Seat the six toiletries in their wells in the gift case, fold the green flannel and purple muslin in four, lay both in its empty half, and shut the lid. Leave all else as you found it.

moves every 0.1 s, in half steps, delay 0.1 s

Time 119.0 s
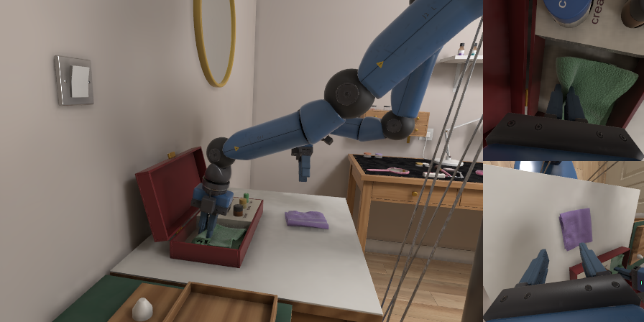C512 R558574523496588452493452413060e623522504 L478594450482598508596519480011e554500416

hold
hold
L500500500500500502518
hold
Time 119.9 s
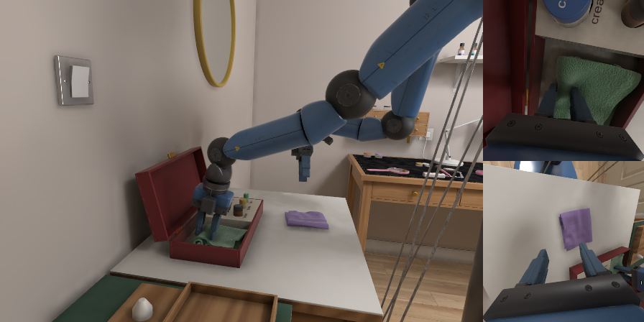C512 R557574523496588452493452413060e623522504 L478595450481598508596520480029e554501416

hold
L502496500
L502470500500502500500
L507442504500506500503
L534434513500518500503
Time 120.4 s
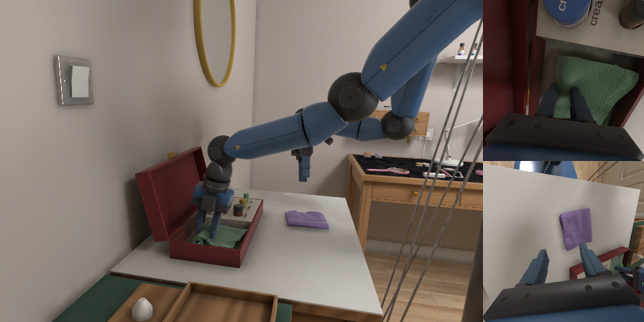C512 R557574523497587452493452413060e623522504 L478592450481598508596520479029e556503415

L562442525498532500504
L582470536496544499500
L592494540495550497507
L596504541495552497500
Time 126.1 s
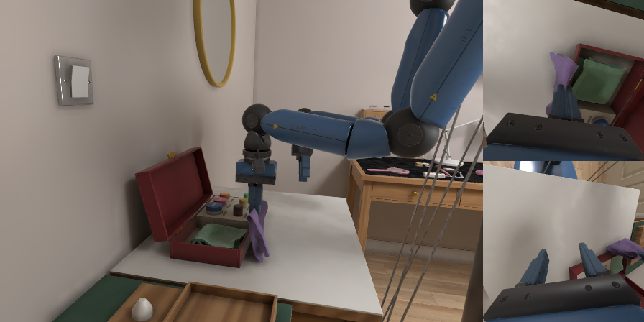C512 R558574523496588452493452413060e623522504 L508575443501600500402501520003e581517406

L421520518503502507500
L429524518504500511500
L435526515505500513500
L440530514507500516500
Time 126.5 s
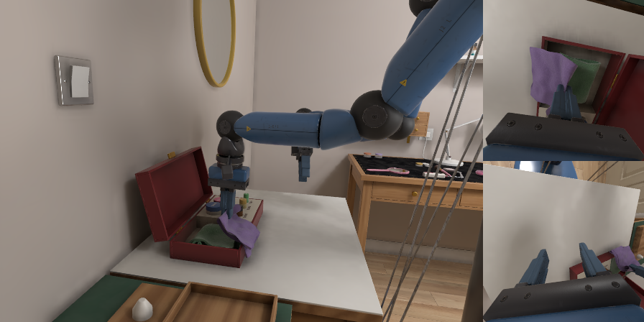C512 R557574523497588452493452413060e623522504 L491580447495600502403495522003e566510412

L442532514508500518500
L446532513508498518500
L452528512507498514500
L472516508504500509500
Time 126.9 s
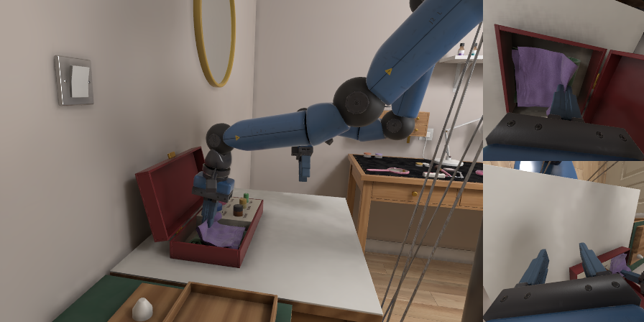C512 R558574523496588452493452413060e623522504 L478587449484598507404483521003e558504414

hold
hold
hold
hold
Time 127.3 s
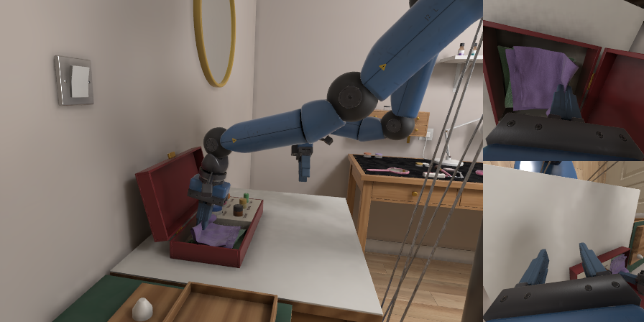C512 R557574523496587452493452413060e623522504 L476588450481598509404480521003e555501415

hold
R470484487509504508500 L500500500500500500518
R439466477519510518500
R425454470526512524500
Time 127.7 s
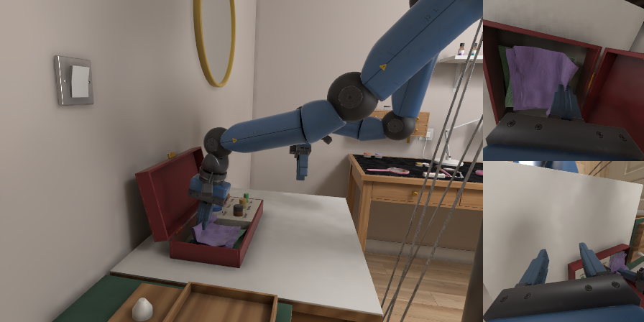C512 R553572522492589456493455411060e624522503 L476588450481598508404480521003e555501415

R416448464528514524500 L500494498
R412446463527514526500 L500466498
R411446465527514526500 L503436497500496500500
R411448465526514524500 L513430488500484498500
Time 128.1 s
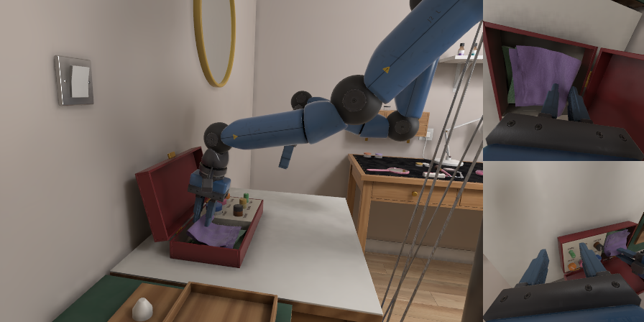C512 R534561514471593477490474404060e625523500 L476583450481598509404480520021e557503414

R409450464524512523500 L523446478503472497500
R407450464522510523500 L529470471503464497500
R408454462521510519500 L531492470501462496500
R406458462517508516500 L531500468501462494500
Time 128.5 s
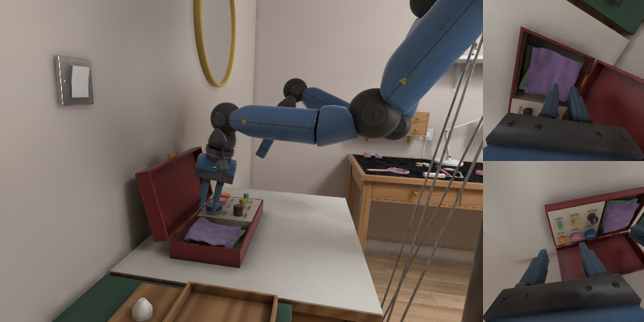C512 R514550506455589497484489402060e618522499 L481573445481598506402481499021e564509411

R406462462515508515500 L529502469503464495500
R406468462512506513500 L529502471503464497500
R406470462510504510500 L531500470503464497500
R406474462 L531500470503464497500
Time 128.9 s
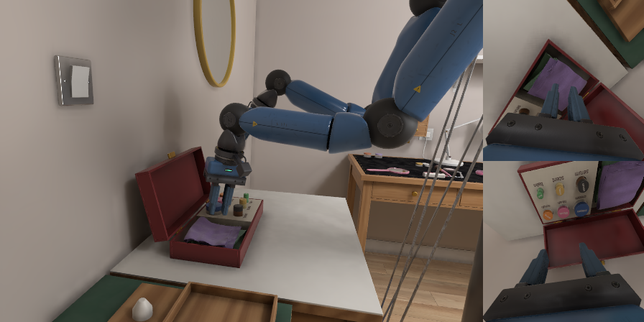C512 R493542497446584509480498402060e603518496 L488574438483599503406485471021e571513407

R404480459503502503500 L531500470503462497500
R404484461 L531500470501462496500
R404486461 L531500470501464496500
R404488461 L531500470503464495500
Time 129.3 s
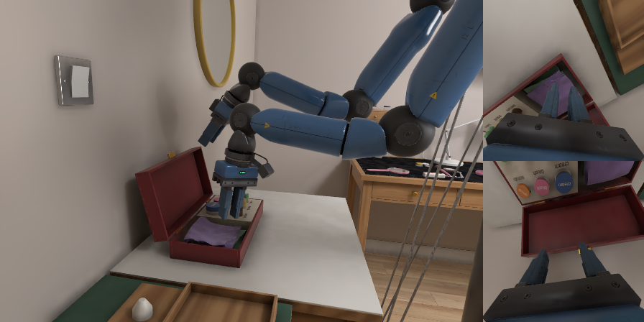C512 R471538489444582513478500402060e584509491 L495574432485599500418488445021e577516404

R406492462 L531500472503464495500
R420500473 L533502470503464497500
R440508483 L531500470503464497500
R469508493 L531500472503464497500
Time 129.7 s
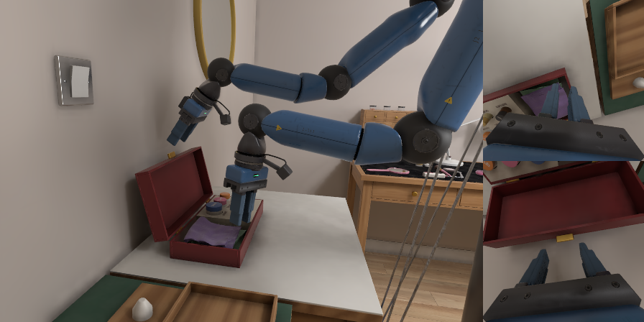C512 R452537481445582513478500402060e565492486 L502574425488599499436492424021e583519400

L532500472501464496500
L532500472501462496500
R503500503 L532498472503462497500
L531498470503464497500
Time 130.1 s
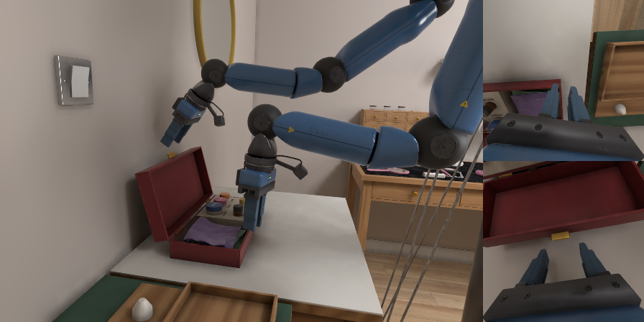C512 R450537481444582512478500402060e561487485 L508574419492600498460495408021e589521397

L531500470503464497500
L531502472503464497500
L531500472501464494500
L532500472501464494500
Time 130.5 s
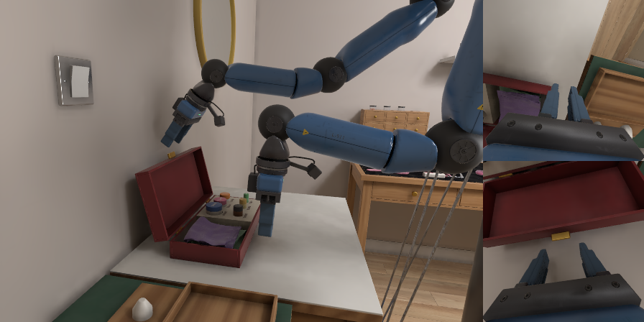C512 R450538481445582512478500402060e561487485 L515574412495600498487498401021e595522395

L531500472503464497500
L532500472503464497500
L531500472503464497500
L525500477503470497500
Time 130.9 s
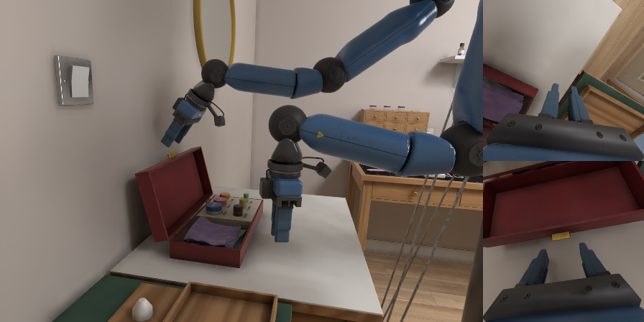C512 R450538481445582512478500402060e561487486 L522574406499600499515500401021e601523393

L520500482500476498500
L510500490
L503498497500496500500
hold
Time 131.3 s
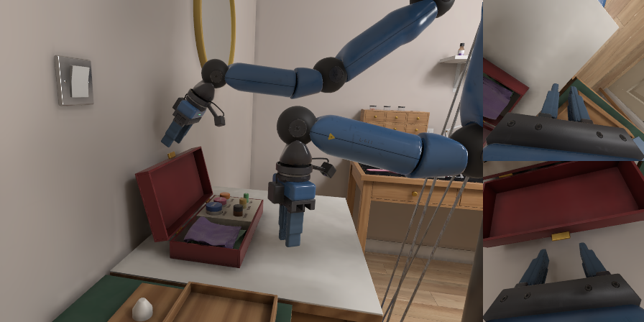C512 R450537481445582512478500402060e561487485 L526574402500600500529500404021e605523392

hold
R496520501500500500497
R491540502
R496542501
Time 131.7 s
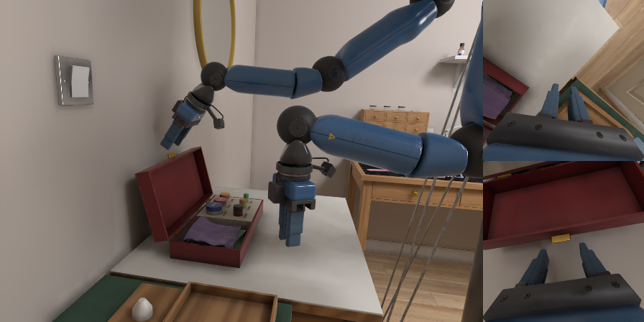C512 R449541481445582512478500402060e561487485 L526574402500600500530500405021e605523392

R502532498
R504520499
R504506499
R504502501500500500500
